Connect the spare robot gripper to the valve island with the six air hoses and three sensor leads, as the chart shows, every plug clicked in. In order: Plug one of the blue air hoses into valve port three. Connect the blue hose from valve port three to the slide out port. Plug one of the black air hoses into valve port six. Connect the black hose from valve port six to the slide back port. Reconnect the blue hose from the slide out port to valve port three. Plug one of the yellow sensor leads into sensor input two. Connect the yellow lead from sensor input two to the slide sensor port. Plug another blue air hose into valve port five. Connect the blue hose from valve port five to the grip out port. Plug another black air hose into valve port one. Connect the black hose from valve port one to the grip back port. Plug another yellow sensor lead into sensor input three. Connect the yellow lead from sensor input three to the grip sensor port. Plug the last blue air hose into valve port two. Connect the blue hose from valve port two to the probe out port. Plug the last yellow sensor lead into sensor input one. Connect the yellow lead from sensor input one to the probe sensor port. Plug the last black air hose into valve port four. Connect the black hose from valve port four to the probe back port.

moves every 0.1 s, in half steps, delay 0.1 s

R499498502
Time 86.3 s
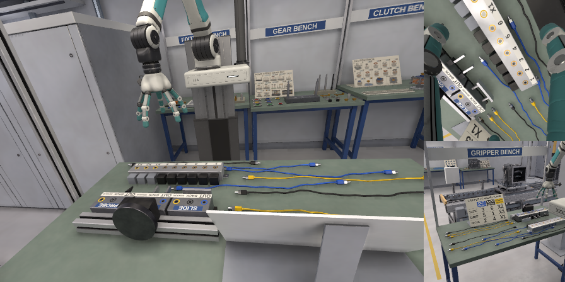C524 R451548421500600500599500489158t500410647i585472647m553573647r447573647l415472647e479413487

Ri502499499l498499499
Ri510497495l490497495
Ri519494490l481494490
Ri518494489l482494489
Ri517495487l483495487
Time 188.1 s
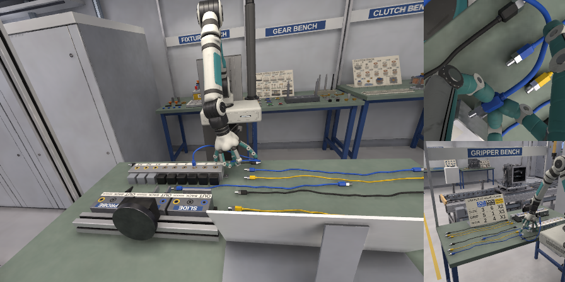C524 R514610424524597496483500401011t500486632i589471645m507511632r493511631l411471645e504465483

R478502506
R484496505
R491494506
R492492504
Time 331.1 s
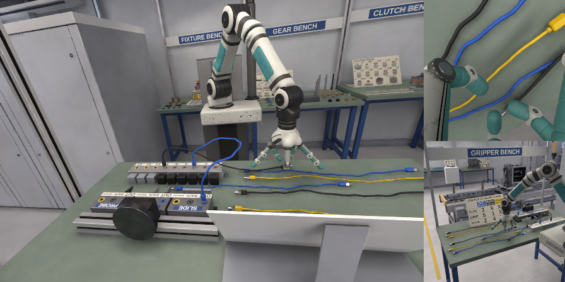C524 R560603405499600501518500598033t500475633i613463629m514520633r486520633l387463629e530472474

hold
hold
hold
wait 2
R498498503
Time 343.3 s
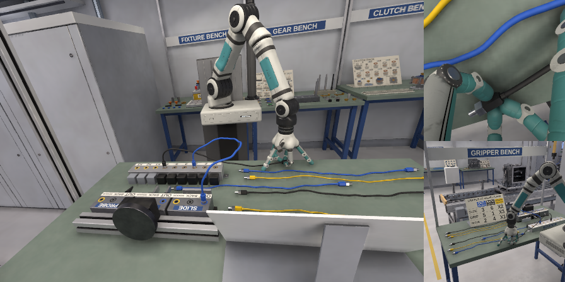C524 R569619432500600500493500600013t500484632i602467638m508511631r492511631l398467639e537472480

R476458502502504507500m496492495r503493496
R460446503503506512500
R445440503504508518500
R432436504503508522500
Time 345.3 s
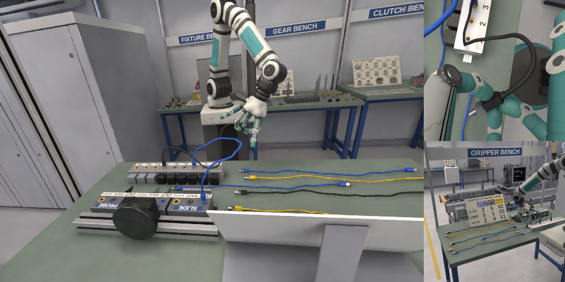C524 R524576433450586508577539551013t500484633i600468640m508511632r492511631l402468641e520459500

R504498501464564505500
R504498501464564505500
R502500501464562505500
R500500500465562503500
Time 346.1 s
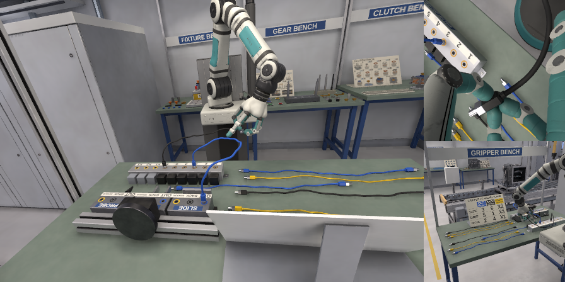C524 R525578432460591507577538449013t500484633i600468640m508511632r492511631l402468641e518458501

R486516489475560471500
R485518486477560468500t500512491m494492493r505492494
R485518486481560466500
R484518488485562466500
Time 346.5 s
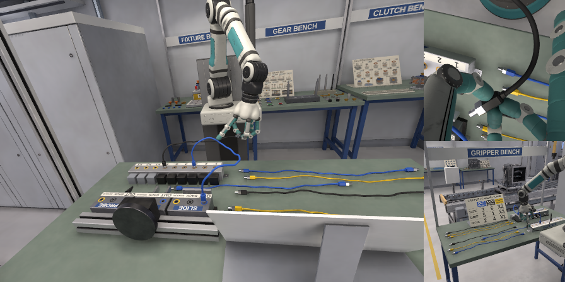C524 R523582429484599503551511414012t500484633i600468640m508511631r493511631l402469642e513457504

R484518488488564466500
R484518488492564464500
R484518488497560465500
R483524490500552470500
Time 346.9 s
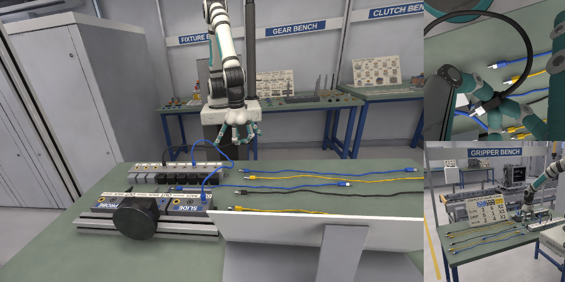C524 R521587425511599499507498400012t500485633i600468640m507511631r493511631l403469642e509457503

R483532492501542476500
R485540496500528483500
R484546501502514491500
R485552504501506496500
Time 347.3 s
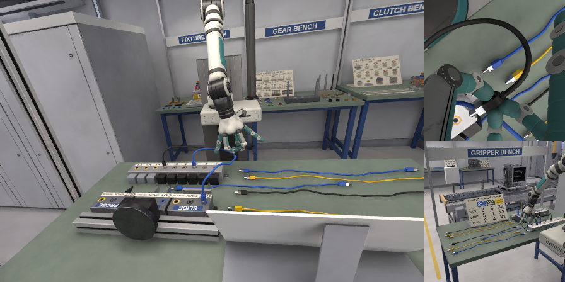C524 R518595424523597496484500401012t500485633i600468640m507511631r493511631l402469642e507459495

R484552505
R484550505
R486542505
R489530504
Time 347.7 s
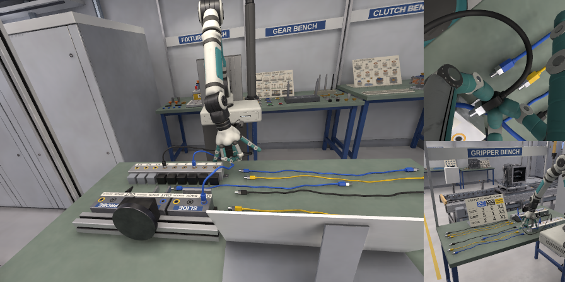C524 R515606424524597496483500401012t500485633i600468640m507511631r493511631l402469642e505463486

R494518505
R498508503
R499502502
hold
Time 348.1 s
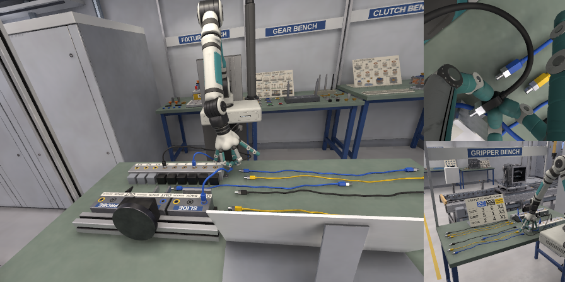C524 R514609424523597496483500401012t500485633i600468640m507511631r493511631l402469641e505464484

hold
R495506504
R491514506
R482512507
R478504506
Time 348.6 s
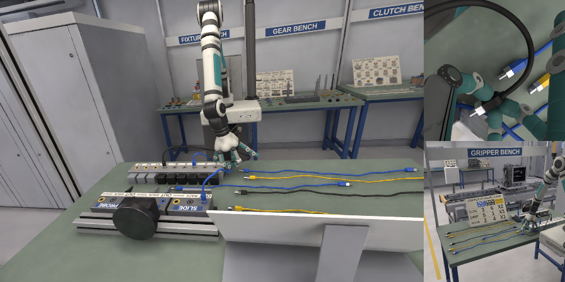C524 R512611425523597496483500401012t500485633i600468640m507511631r493511631l402469641e504465482

R482498504
R490494503
R493490500
R493486500
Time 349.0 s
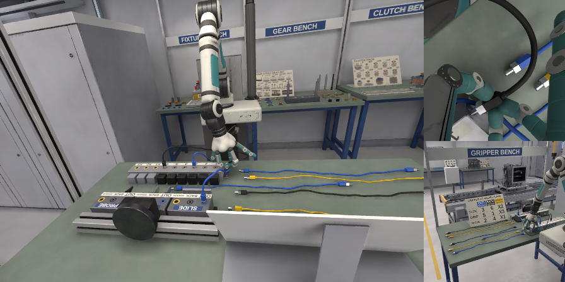C524 R510610425524597496483500401012t500485633i600468640m507511631r494511631l402469642e503464483

R490482500
R490482500
R491486498
R494494501
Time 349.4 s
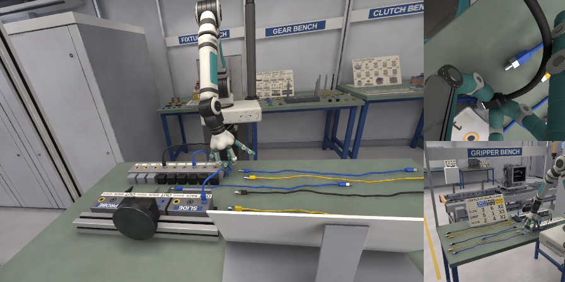C524 R509608425524597496483500401011t500485632i600468640m507511631r494512631l402468642e503463485

hold
hold
hold
hold
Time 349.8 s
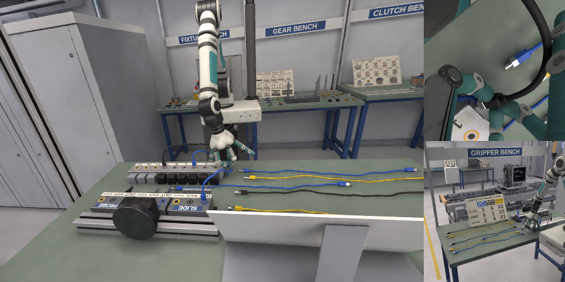C524 R509608425524597496483500401011t500485632i600468640m507511632r494512631l402468642e503463485

hold
R496496502
R492492501
R487488500
R486486499
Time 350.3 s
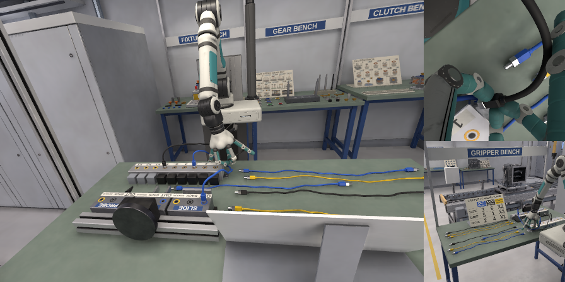C524 R508607425524597496483500401012t500485633i600468640m507511632r495512631l403468642e502463486

R484488501
R483488500
R484490501
hold
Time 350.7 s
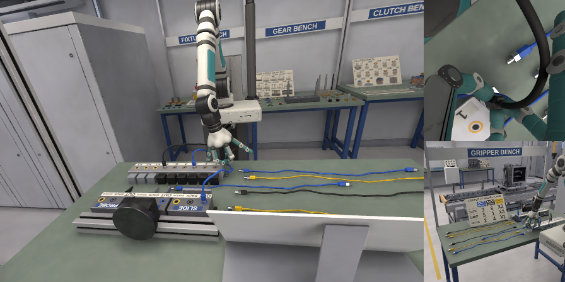C524 R506605425524597496483500401012t500485633i600468640m507510631r495512631l403468642e502462487

hold
hold
hold
R497494500
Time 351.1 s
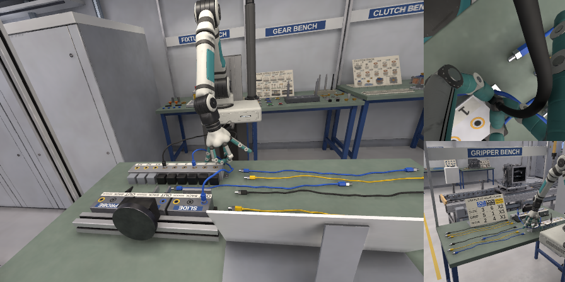C524 R506605425524597496483500401012t500485633i600468640m507510631r495512631l403468642e502462488

R502490501
R506480505
R509466512
R512452524
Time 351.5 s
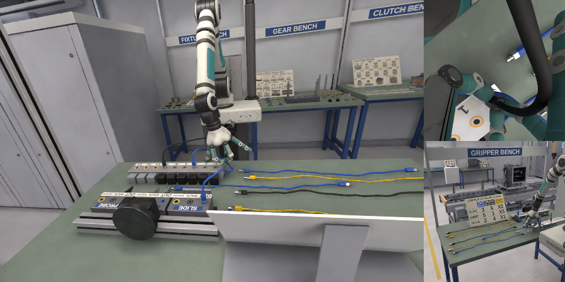C524 R507602425524597496483500401012t500485633i600468640m507510632r495512631l403468642e503461492

R513442540
R504434548
R491432551
R471430545
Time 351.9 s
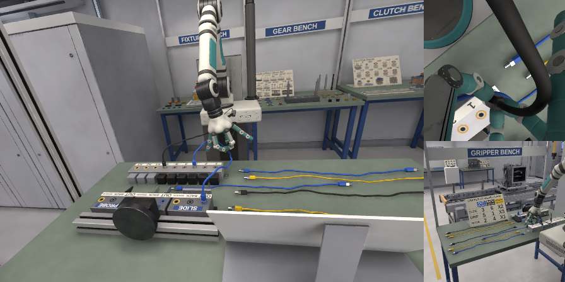C524 R508588434524597495484499401012t500485633i600468640m507510632r495512631l402471642e506456510

R455428536
R443428532
R439426531
R437424533
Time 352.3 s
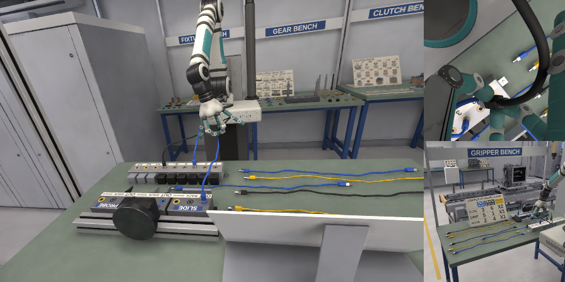C524 R499575440526597495485499401011t500486632i600468640m507511632r495513631l405477645e509455523

R435420533
R433418532
R431418528504510511500
R425420516503514512500
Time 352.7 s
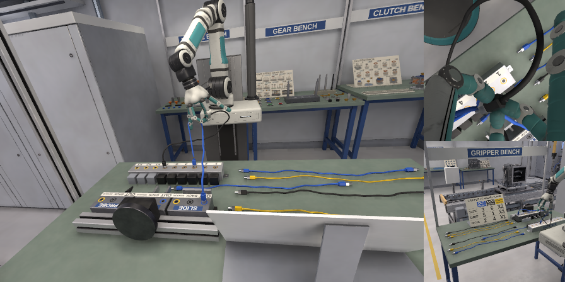C524 R485560444530595493487497401011t500486631i600468640m507511632r495512631l423492652e512455528

R418418503501518516500t500510493r503491494l480477489
R422442476494520511500l492493494
R424458458491518506500
R427460450490516503500
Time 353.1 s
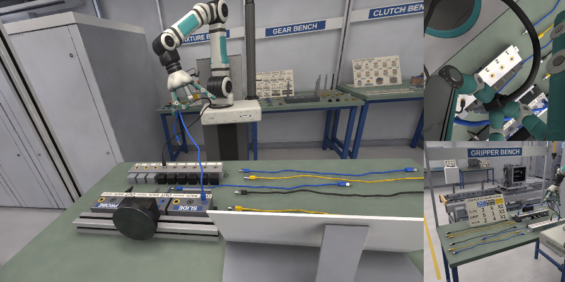C524 R468546441525596486475492403011t500486632i600468640m507511631r495512631l405469643e511455527

R436462449490514500500
R456472442491512498500
R479482432492508497500
R502490418495504496500
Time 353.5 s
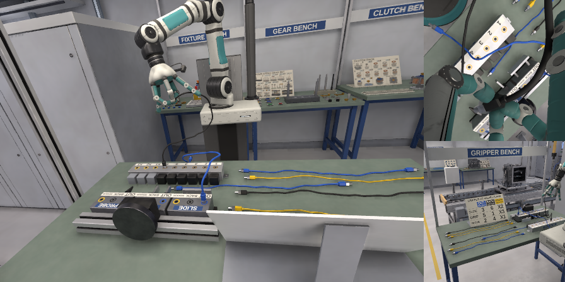C524 R459540430524595479468488406011t500486632i600468640m507511631r495512631l405469643e505455518

R516494409496500495500
R523498407496500495500
R524500408496500495500
R526498409496500495500
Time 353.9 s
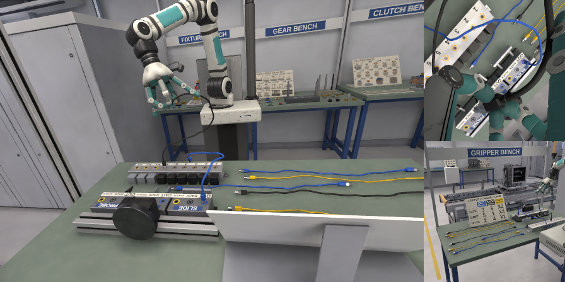C524 R462539410527593477467487407011t500486632i600468640m507511631r495512631l405469643e498457506

R524500408496500495500
R525506411496502492500
R525512414497504488500
R526524417500510483500
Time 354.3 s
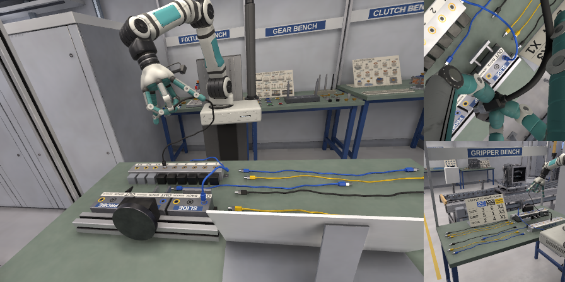C524 R468541387533591476465488407011t500486632i600468640m507511631r495512631l405469643e493462492

R525534421501514478500
R524544425502516477500
R521552433501514478500
R514564448500512483500
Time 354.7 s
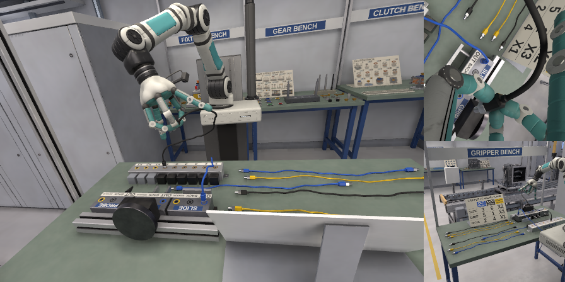C524 R473549372543587475455496411011t500486632i600468640m507511631r495512631l405469643e487471477

R509574464500508487500
R503584480499504492500
R497590490500502497500
R495590496
